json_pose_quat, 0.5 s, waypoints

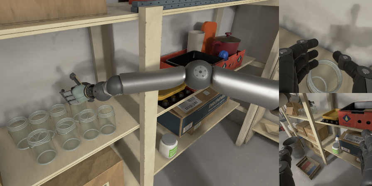R 484 -58 1202, -1 99 -17, 99 -1 -13, 126, tips 0 -75 145, 23 74 147, 0 74 147, -23 74 147. L 281 1101 1144, 46 83 -32, 88 -42 21, 27, tips 0 23 145, 23 -22 146, 0 -22 147, -23 -20 146. Camera -403 717 1568, 85 8 -52, 8 -100 -1
{"right": {"position": [0.484, -0.058, 1.202], "rotation": [0.488, -0.571, -0.508, -0.421], "gripper": 0.126, "thumb": [0.000, -0.075, 0.145], "index": [0.023, 0.074, 0.147], "middle": [0.000, 0.074, 0.147], "ring": [-0.023, 0.074, 0.147]}, "left": {"position": [0.281, 1.101, 1.144], "rotation": [0.236, -0.651, -0.486, -0.533], "gripper": 0.027, "thumb": [0.000, 0.023, 0.145], "index": [0.023, -0.022, 0.146], "middle": [0.000, -0.022, 0.147], "ring": [-0.023, -0.020, 0.146]}}

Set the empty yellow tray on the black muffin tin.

{"left": {"position": [0.293, 1.074, 1.142], "rotation": [0.208, -0.673, -0.458, -0.543], "gripper": 0.028, "thumb": [0.000, 0.024, 0.145], "index": [0.023, -0.022, 0.147], "ring": [-0.023, -0.019, 0.146]}}
